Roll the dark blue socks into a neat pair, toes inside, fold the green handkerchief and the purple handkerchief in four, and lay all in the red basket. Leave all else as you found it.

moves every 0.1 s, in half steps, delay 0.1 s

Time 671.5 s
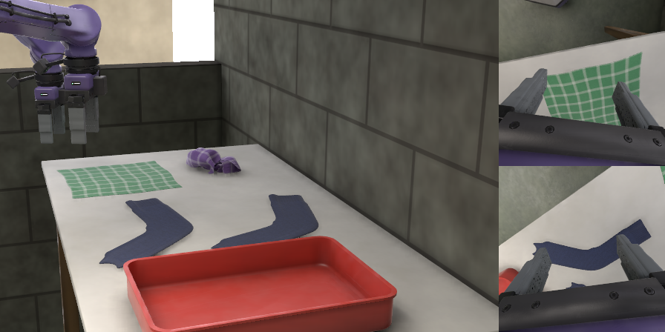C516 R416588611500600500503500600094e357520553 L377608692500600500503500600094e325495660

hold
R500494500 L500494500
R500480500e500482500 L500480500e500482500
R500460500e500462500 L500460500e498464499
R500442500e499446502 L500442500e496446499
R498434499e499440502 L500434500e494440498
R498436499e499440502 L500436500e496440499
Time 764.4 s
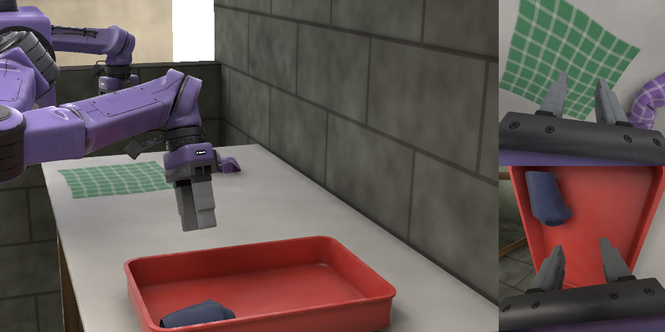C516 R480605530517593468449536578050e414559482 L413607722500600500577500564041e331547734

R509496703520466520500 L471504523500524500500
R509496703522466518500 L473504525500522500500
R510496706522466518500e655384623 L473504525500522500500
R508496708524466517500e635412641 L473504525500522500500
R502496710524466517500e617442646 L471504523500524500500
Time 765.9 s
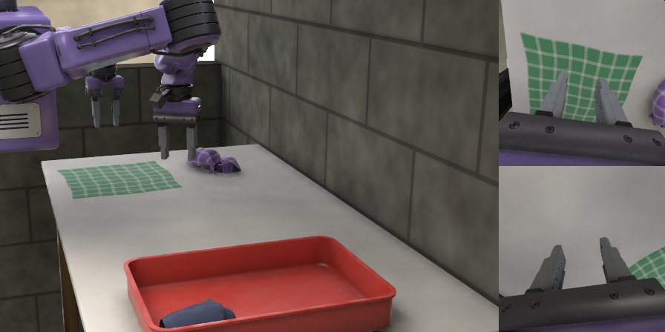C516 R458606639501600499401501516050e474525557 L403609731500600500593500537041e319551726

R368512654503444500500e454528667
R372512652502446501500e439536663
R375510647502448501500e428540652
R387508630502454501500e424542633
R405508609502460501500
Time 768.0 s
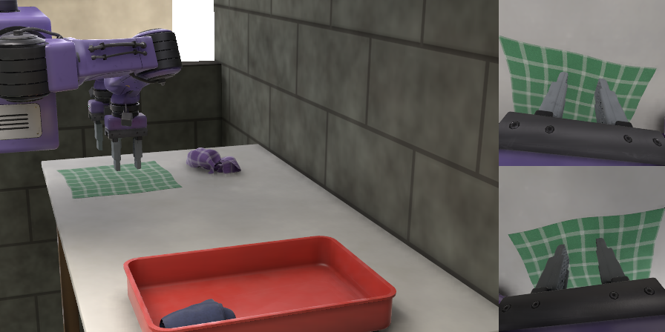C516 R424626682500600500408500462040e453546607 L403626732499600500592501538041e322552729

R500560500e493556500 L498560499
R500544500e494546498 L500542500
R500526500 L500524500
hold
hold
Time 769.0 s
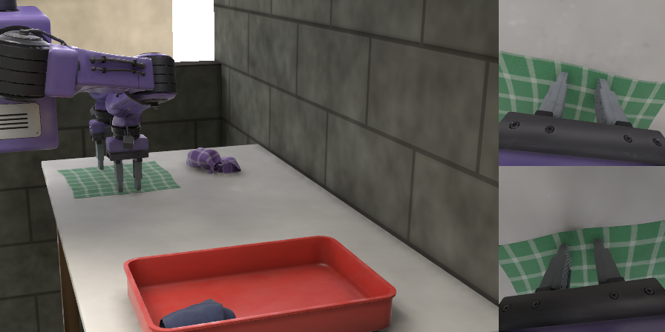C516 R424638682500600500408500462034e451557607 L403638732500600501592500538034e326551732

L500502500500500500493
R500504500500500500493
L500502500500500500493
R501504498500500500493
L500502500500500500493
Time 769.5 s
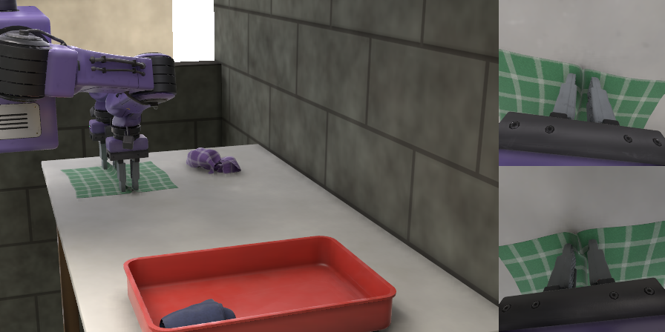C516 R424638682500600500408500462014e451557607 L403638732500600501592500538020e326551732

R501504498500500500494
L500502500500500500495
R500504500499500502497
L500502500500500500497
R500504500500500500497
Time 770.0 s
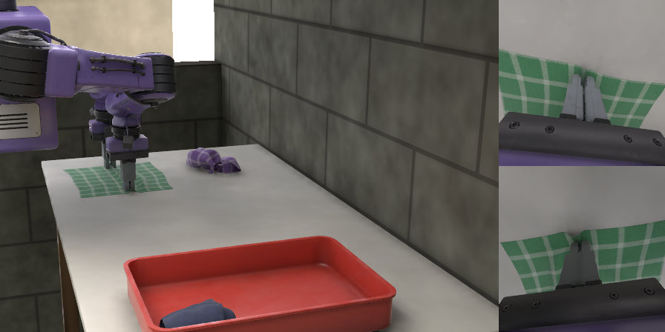C516 R424638682500600500408500462002e451557607 L403638731500600501592500538002e326551732

hold
hold
L500502500500500500497
hold
hold
R500476500 L500474500
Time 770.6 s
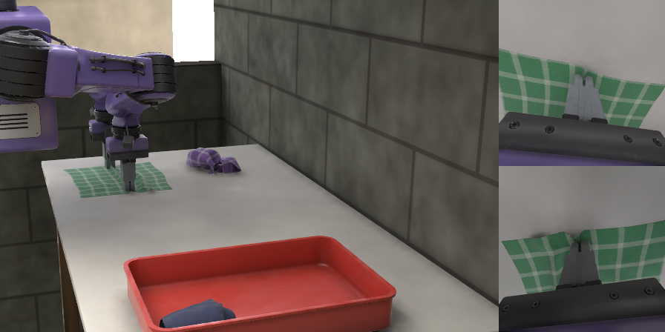C516 R424638682500600500408500462002e451557607 L403638731500600501592500538002e326551731

R500444500e511470498 L501444498497500500500
R500402500e519448491 L502402497
R502374494499500502500e523434489 L503374490
R508366471e537424470 L509364467499500502500e484492491
R515374444498500503500 L519374440498500503500
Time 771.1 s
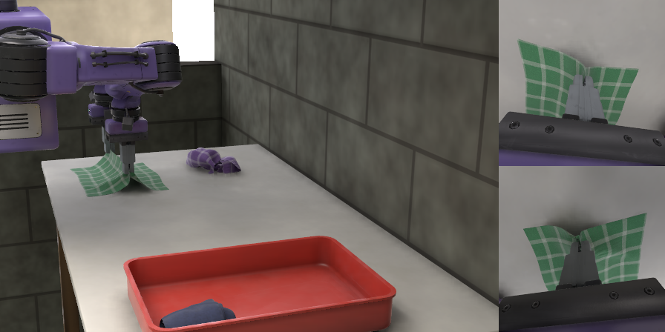C516 R424627682500600500408500462002e454550606 L404627731500600500592500539002e322551729

R526402408497500505500e567434417 L529402408497502508500
R535432380497502508500e575450396 L539432380497502508500
R541458360496502509500e576464377 L546456363496504509500
R543470351496504509500e570472365 L548470355496504509500
R542476348493504510500e560476358 L549476353496504509500
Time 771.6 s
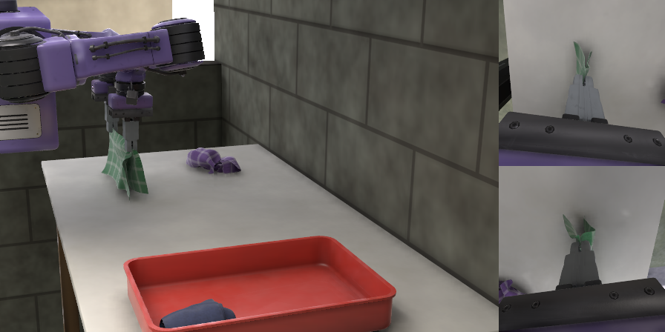C516 R430608663497600500407497462002e466539591 L410608712496600498593504538002e329549733

R542478348494504508500e548482355 L547478352497502508500
R542478348494504508500e536484351 L547478352495502507500
R541478347494504508500e524486343 L548478350495502507500
R541478347494504508500e511490341 L548478350494504508500
R544482349495502511500e497496336 L550480351496504509500
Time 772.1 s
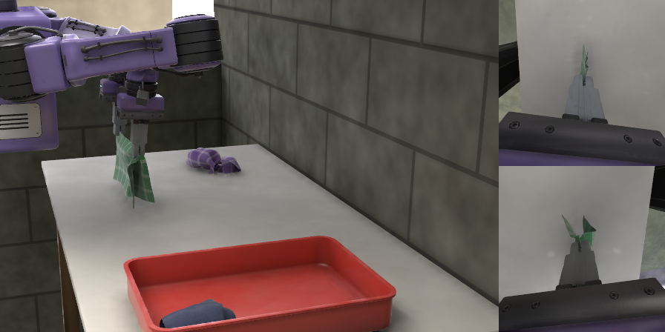C516 R439604635491600498407491465002e475535563 L420604684491600497593509536002e358542742

R554496359493502513500e487510340 L560492361493504513500
R569514377493502517500e479526362 L572512379494502515500
R581544418490502525500 L587542420489502522500
R592572460488502531500 L597570461487500528500
R599592499487500532500 L603590500485500531500
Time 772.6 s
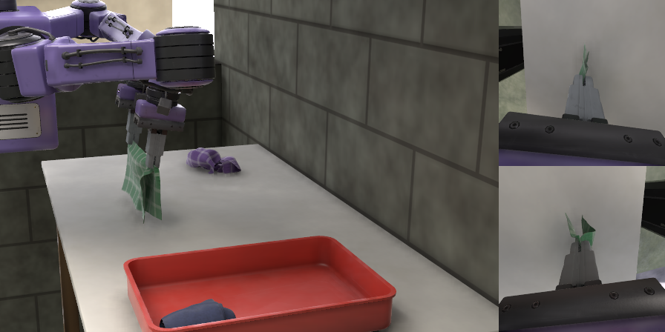C516 R449604613483598495407482467002e474537534 L430604662482598494593518533002e394537735

R601600523487500532500e513568554 L605602526487500532500e573568454
R602602533488500533500 L605604536487500532500
R602600533488500533500 L604602537488500533500
R606596534489500536500 L606596537487500535500
R606588534488500533500e496572630 L608588538487498535500
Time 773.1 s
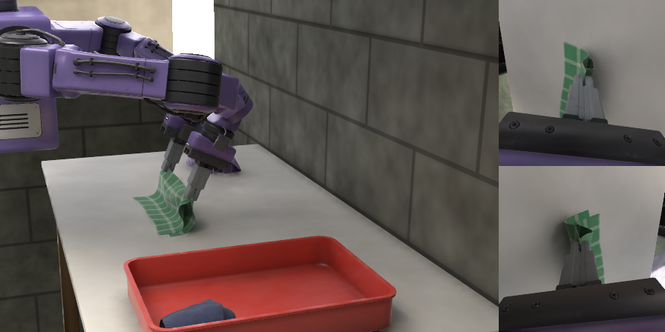C516 R470623616459590485415456470002e476549543 L452623665459590485585544530002e410548725

R596570534489500532500 L598572536488498531500
R579550530493502524500 L581552531490498525500
R549528521494500515500 L552530520
R525512510
R508502503499500502500
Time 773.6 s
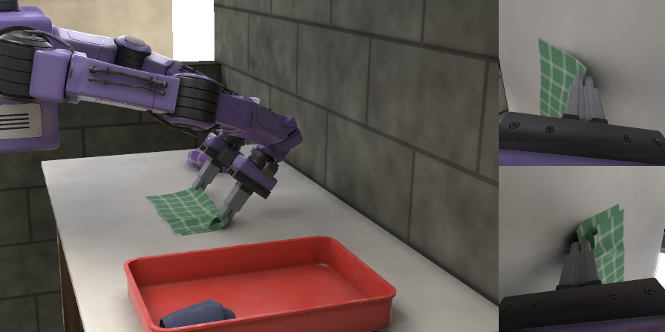C516 R486635621443580480425439473002e473560566 L468635671443580479575561527002e424559706

R502500501 L502502504
hold
hold
hold
R500500500500500500518 L500500500500500500518
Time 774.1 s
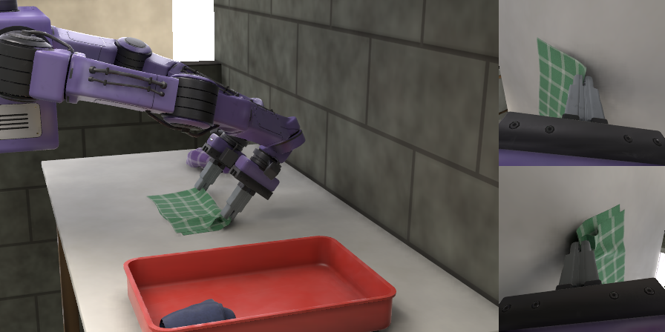C516 R487635622443579480425439474002e473561569 L469635672443580479575561527002e425559704

L499500502
hold
L499500502
R500500497
L499498502
R502496497 L500496503
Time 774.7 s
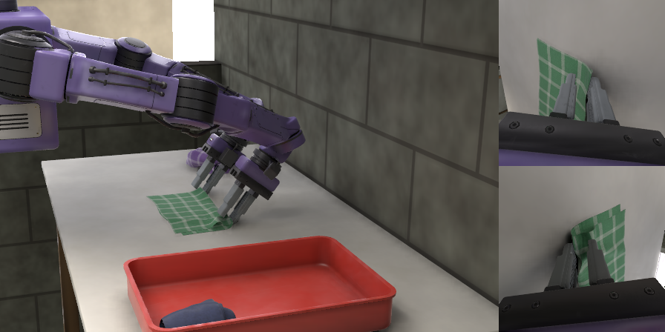C516 R487635622443579480425439474020e473561569 L469635672443580479575561527020e425560704

R515482506 L515482506502502501500
R526466511502500497500 L527468510503502500500
R521450512506500482500 L524450507508502486500e497468518
R507438505512500467500 L509438501512502469500e468448566
R482424494516500450500e526426378 L484422496519502450500e440428607
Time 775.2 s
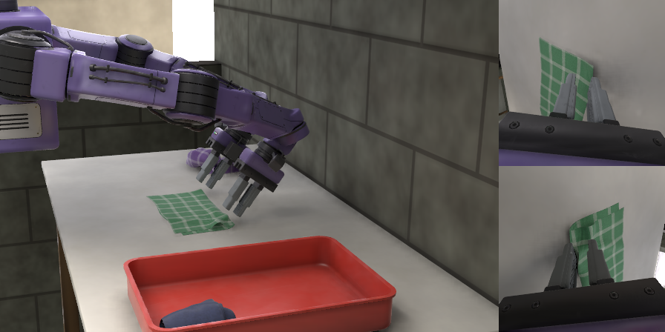C516 R490631623444581480424441473020e473559570 L471632673444580480575560527020e426558703

R464410489523500437500e517420357 L463408486521500436500e418420621
R453400483525500431500e504422357 L453400483523500430500
R447400484526498433500 L449400478520500431500
R453412486522498442500 L456414483518500441500
R461432489517498456500 L464432484514502453500
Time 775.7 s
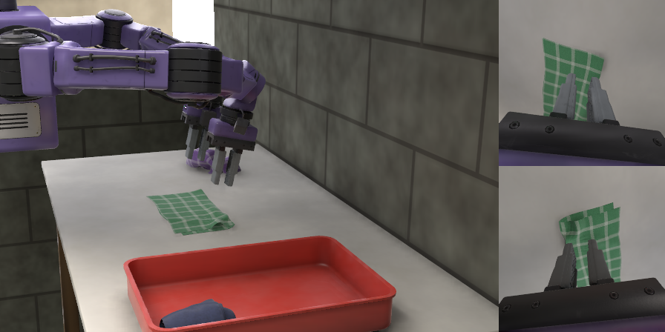C516 R484613620484598494407483467020e476544545 L465613671483598495593518533020e412543723

R476456493510500473500 L477456491510500473500
R488478496505500486500 L489478495505500486500
hold
hold
hold
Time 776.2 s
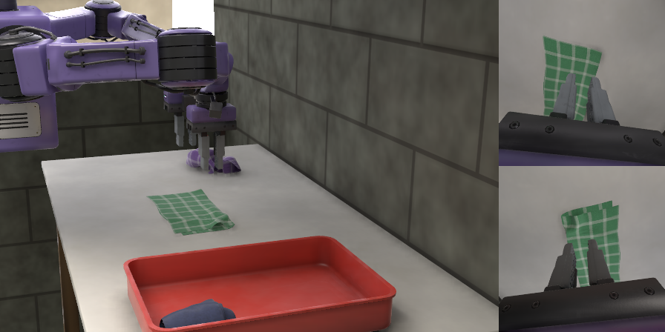C516 R480606619500600500406500467020e474538536 L462606669499600500594501534020e404537728

hold
R494504508500514500540 L508500516501498498500
R488508516500532500540 L520504534501494498500
R482516529500556500539e507494532 L535506562501490496500e482512512
R478520538500576500500e507492542 L547508583502484494500e480518515
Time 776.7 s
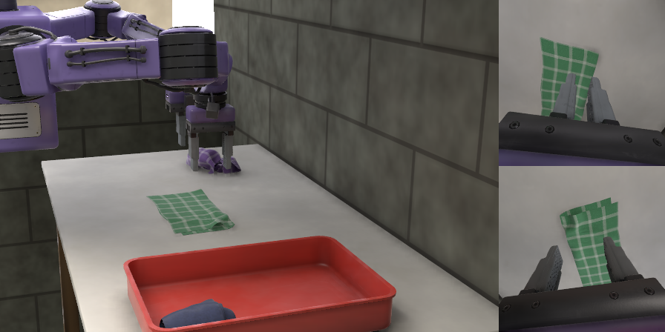C516 R479607620500600500403500475060e475537537 L463606672500600500594500535020e404537729

R475524546500588500500e507490552 L555510598500482493500
R472526549500596500500e506486556 L559510606500480493500
R469528549500598500500e505486562 L561512608500480493500
R469528549500600500500e503488561 L561512608503480492500
R471528548500600500500e500486562 L561510608503480492500
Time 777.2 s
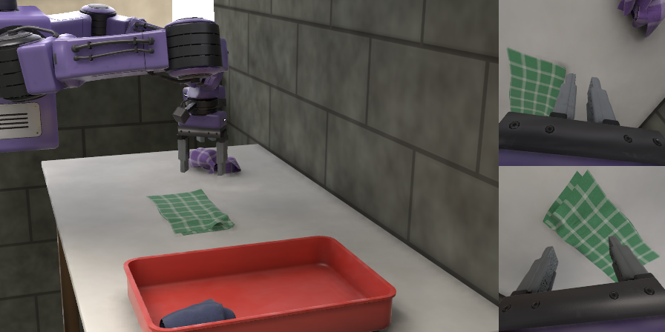C516 R474612629500600500405500532073e476535547 L474608691504600501589496546020e400540731

R472528546500600500500e498486560 L561510608503480492500
R475530541500600500500e496486556 L561508608503480492500
R476534537500598500500e496492554 L559510604503480492500
R478542534500582500500 L550508588502482494500
R479552532500562500500 L537506566502486494500
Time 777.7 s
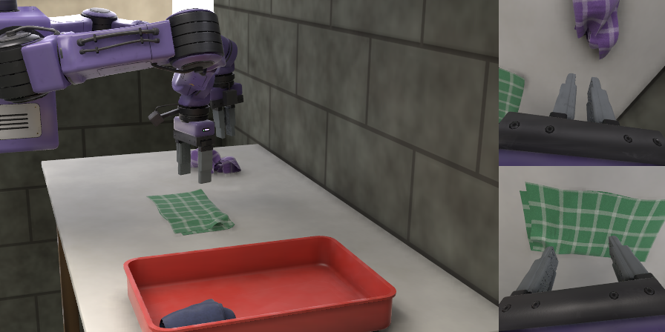C516 R468618637500600499445500584073e475533558 L485610711508600503582492557020e401543731

R484568526500538500500 L522504538
R487580518e500546534 L512502518
R493586510
R498582503 L502500501500500500500
R500568500
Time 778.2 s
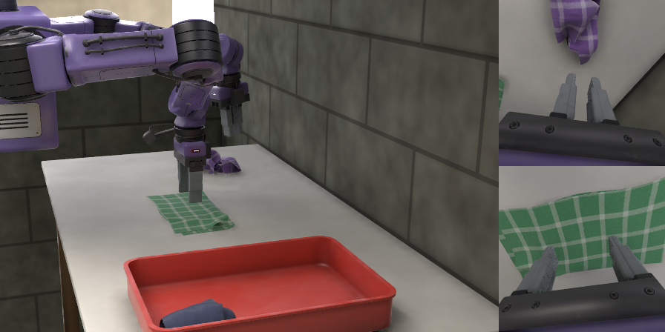C516 R466631642500600499465501594073e475538567 L489611718510599504579490561020e402543730

R500548500
R498528499
R500514500
hold
hold
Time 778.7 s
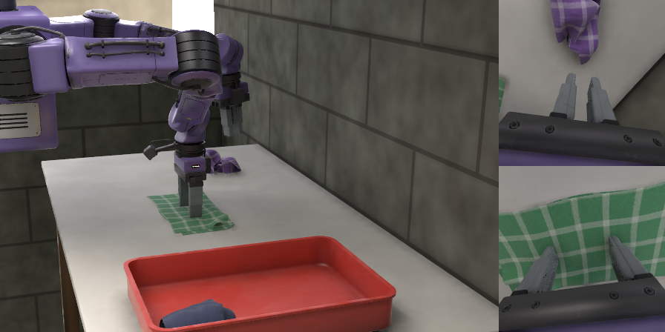C516 R466638642500600500465500594073e475543569 L489611718510599504579490561020e402543730

hold
L502500501
hold
L503500502
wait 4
R498510499500500500493
hold
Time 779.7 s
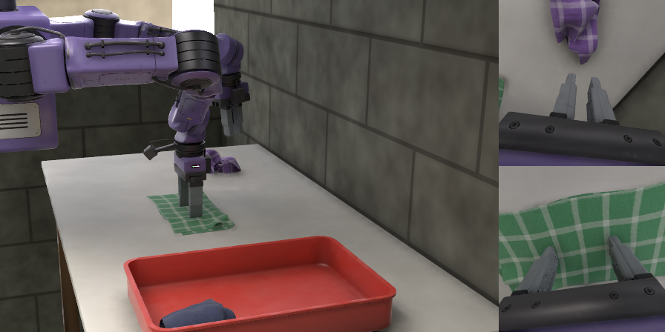C516 R466638642500600500465500594073e475543569 L489611718510599504579490561020e402543730

hold
R500510497500500500493
hold
R500510497499500502493
hold
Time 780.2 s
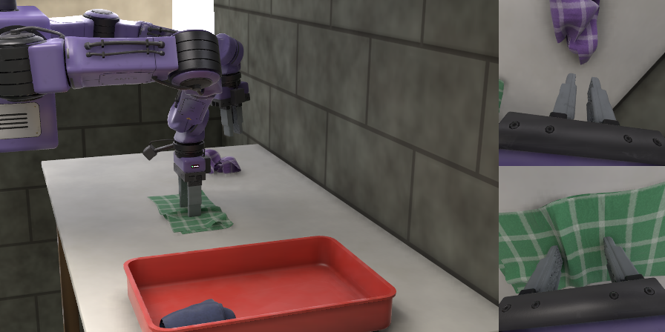C516 R466638642500600500465500594054e475542569 L489611718510599504579490561020e402543730

R501510498499498502493
hold
R501510498500500500493
R500510497500500500500
R500508497500500500493
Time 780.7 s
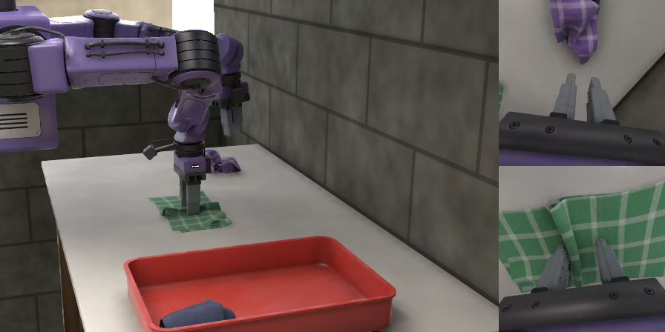C516 R466638642500600500464500593041e475543569 L489611718510599504579490561020e402543730

hold
R501510498499500502493
hold
R501510498500500500493
hold
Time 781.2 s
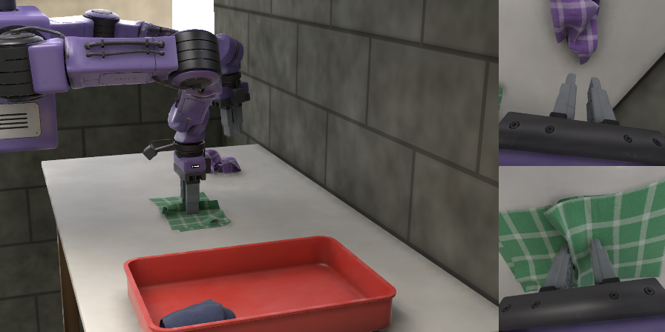C516 R466638642500600500465500594021e475542569 L489611718510599504579490561020e402543730

R500510497500500500493
hold
R500510497499500502494
Re501512498
R501510498499500502496
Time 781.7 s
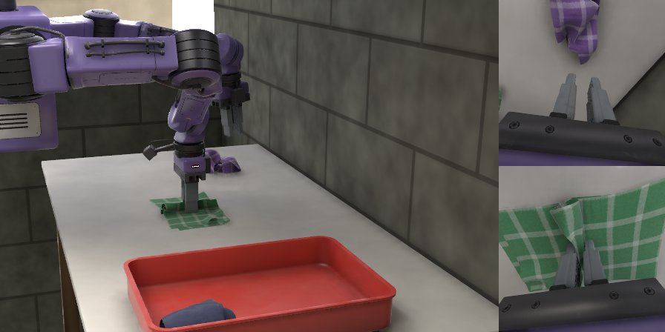C516 R466638642500600500465500594012e475542569 L489611718510599504579490561020e402543730

hold
R501510498500500500496
hold
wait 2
R501506498511500505500
R500504500526500511500
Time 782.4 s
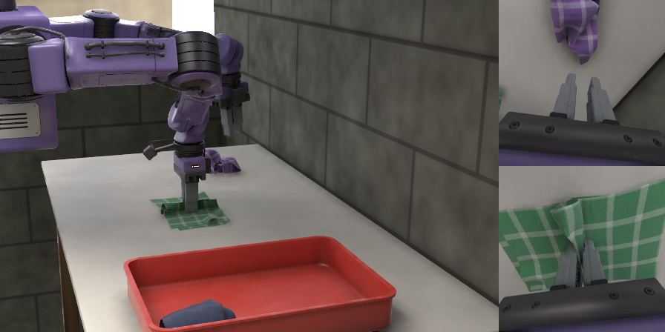C516 R466638642500600500465500594011e475543569 L489611718510599504579490561020e402543730

R500500500546500518500e511534395
R500494500563500523500
R499490502573500528500
R497480500578500529500e481574348
R499462502575500529500e469572357
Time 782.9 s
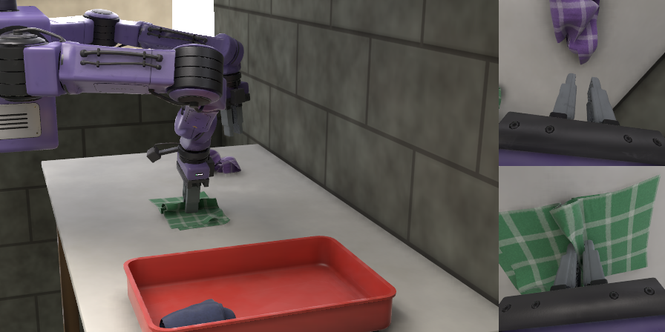C516 R466637642490596527466471590011e476548552 L489611718509599504579490561020e402544730

R501442498569500525500
R505428496556500518500
R505428496541500512500
R504446498524500507500
R502468501
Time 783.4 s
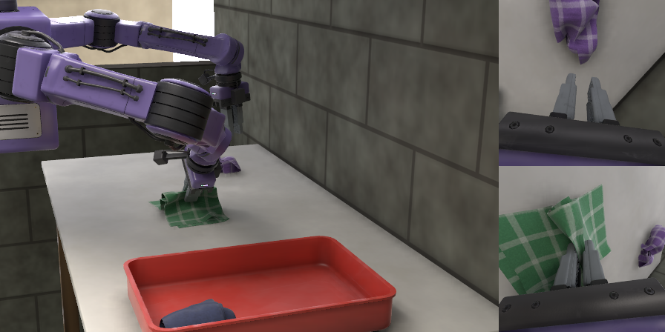C516 R466628641476574563474433569011e471558529 L489611718509599504579490561020e402544730

hold
hold
hold
hold
R501476496
R503448490
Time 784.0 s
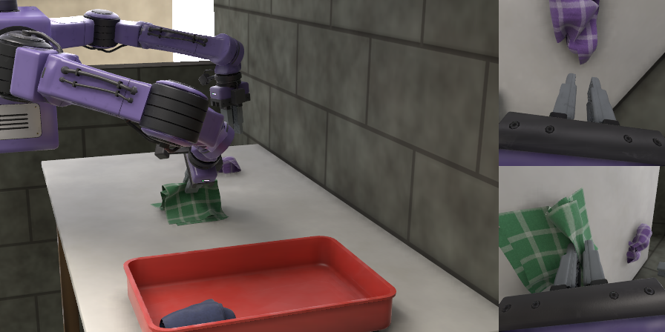C516 R466624642474570566475429565011e470558526 L489611718509599504579490561020e402544730

R510414480e492462467
R514394466e483458451
R529398442
R543414420
R556440398502498501500
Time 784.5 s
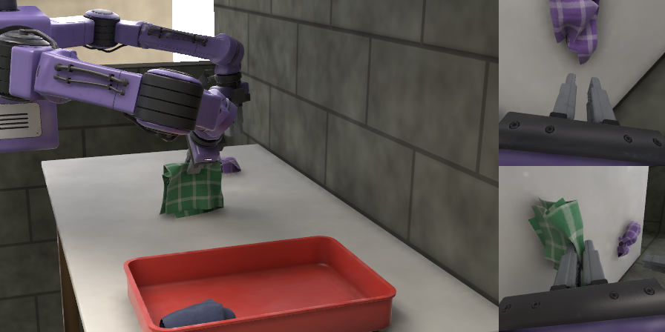C516 R468609637475570567475429566011e468552520 L489611718509599504579490561020e402543730

R563460385
R567474379e442496424
R569482377
R569484377
R570486375
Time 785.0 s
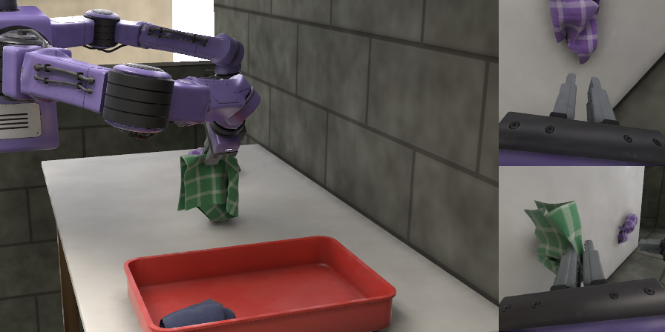C516 R480600617474570567475428565011e458548505 L489611718509599504579490561020e402544730

R570484375500498500500
R570486375
R568486381
R563488392
R549490415
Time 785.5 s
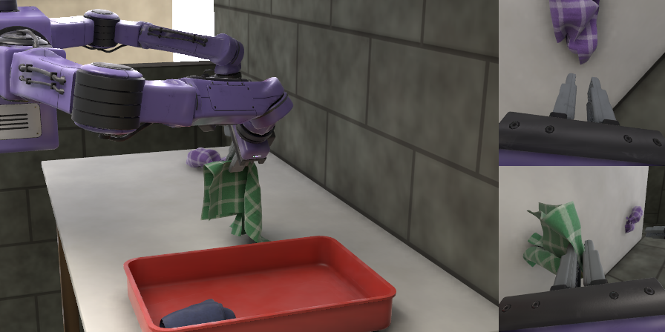C516 R493597593474570567475428565011e450547497 L489611718509599504579490561020e402544730

R535494437
R518496464
hold
hold
hold
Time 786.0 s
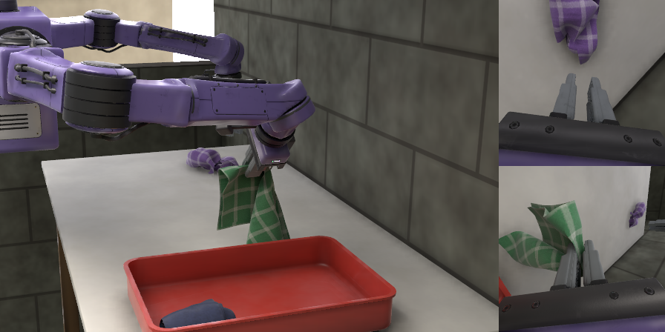C516 R500596581473570567474428565011e448546495 L489611718509599504579490561020e402544730

hold
hold
hold
hold
hold
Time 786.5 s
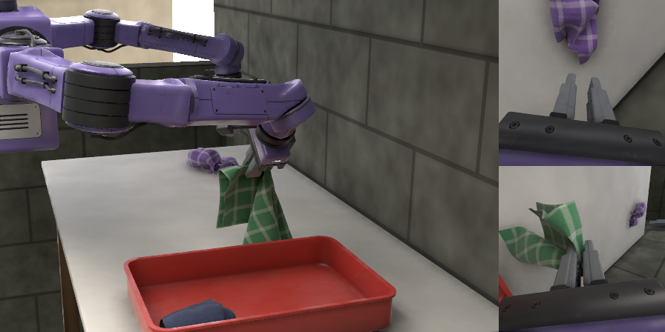C516 R500596581473570567474428565011e448546495 L489611718509599504579490561020e402544730

hold
hold
hold
hold
hold
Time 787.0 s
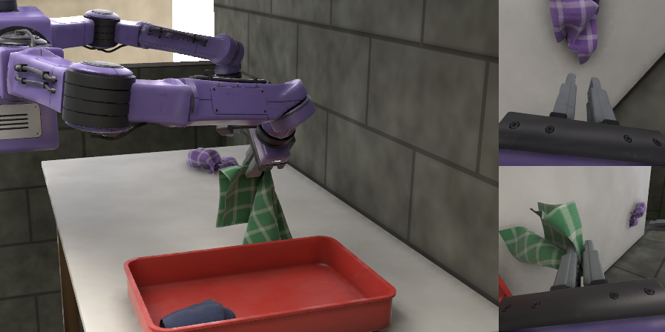C516 R500596581473570567474428565011e448546495 L489611718509599504579490561020e402544730

hold
R502496501501498498500 L496498502500500500520
R500478510493494493500 L477492508494504501500
R499456522483488483500 L453482518489506502500
R496428539471482472500e528480520 L420472529482510504500
R492408556462476463500e542476535 L397466537477514505500
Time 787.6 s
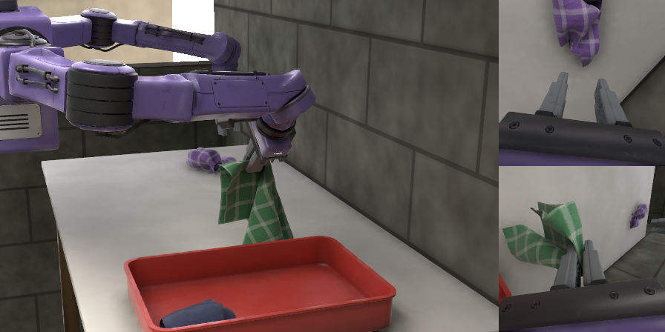C516 R500593582474573563469432567011e448545495 L486610719509600501580492560040e400543732

R483406572462468460500e551468546 L388466533473516503500
R474416585465462460500e560462560 L391470525472516502500
R459440599476452465500e563464570 L407478512474516499500
R446460609485446470500e561468576 L425484505476514495500
R435476618491440474500e561478583 L437488499479512492500
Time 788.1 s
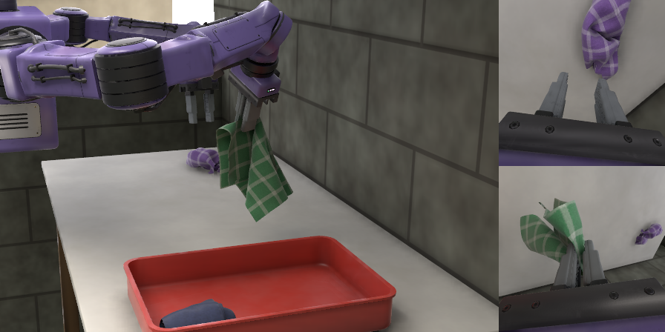C516 R496577597483590540439459568011e458539504 L466604724508598484585502552040e380543740

R431486623496438475500 L444492496478510489500
R427490625495436477500 L443494494478510489500
R426494627496436478500 L444496492478510489500
R426494627495436477500e549482621 L443496491481510489500
R426494627496436478500e541484628 L444494489481510489500
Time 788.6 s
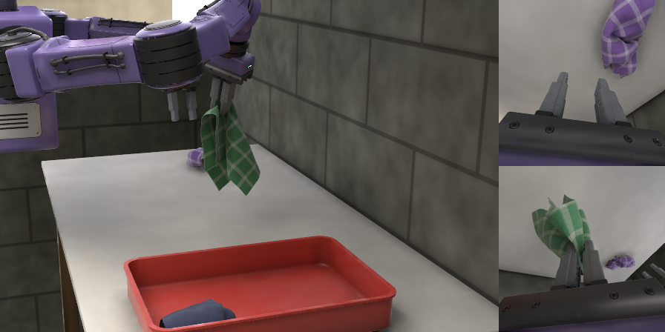C516 R483575621484594529411474538011e469534522 L455603723513594469589503546040e366544742

R427494625496436478500e533484637 L444494489481512489500
R427492625496438478500e523484640 L445494488478512489500
R427492625496438478500e512484644 L444496489478512489500
R429492626496438478500e501486646 L444496489480510490500
R434494620496440478500e491490639 L445496490483510490500
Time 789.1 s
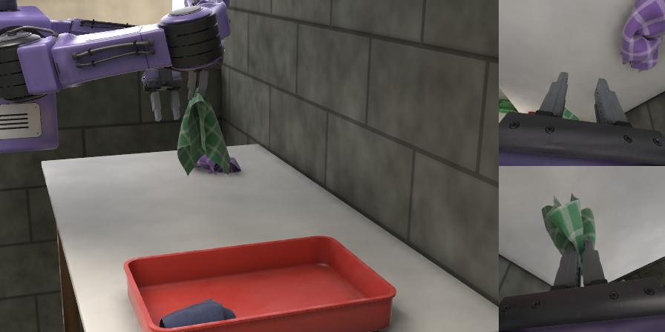C516 R469573645488597519401488498011e475531548 L444602721517588456592501539040e353545741

R439494609497446480500e482490628 L451494492484508491500
R452496584499460484500e481492602 L463496493486506492500
R466496557500472490500e484494567 L475496494489504495500
R483498530500484493500e490498537 L485498497
R493498513
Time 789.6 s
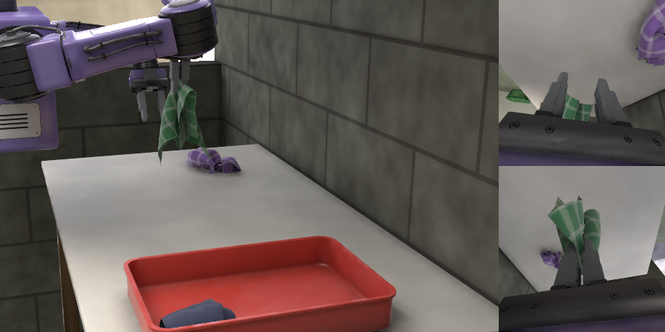C516 R458572663494599514405499468010e473529571 L436601720520583447594500534040e343545739

hold
hold
hold
hold
hold
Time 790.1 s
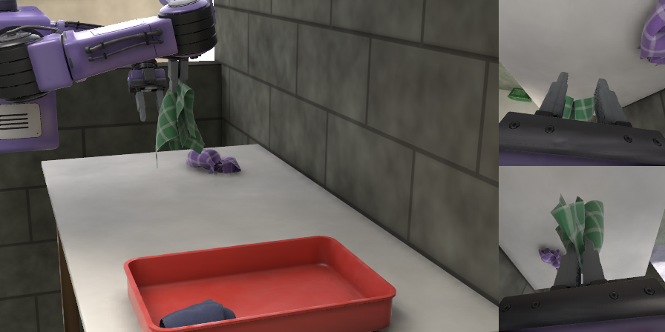C516 R458572664495599514406500466010e472529573 L436601720520582447594500534040e342545739

L500500497
hold
hold
R500500500
hold
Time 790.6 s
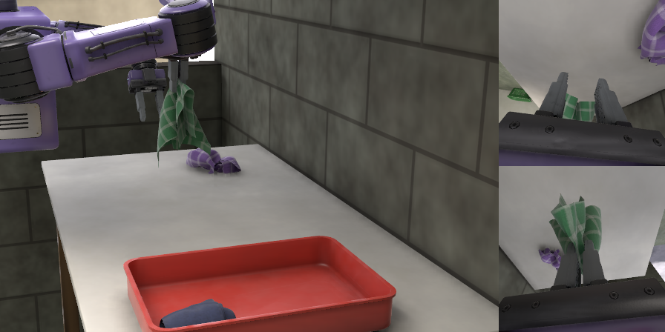C516 R458572664495599514406500466010e472529573 L436601719520582447594500534040e342545739

hold
hold
hold
hold
hold
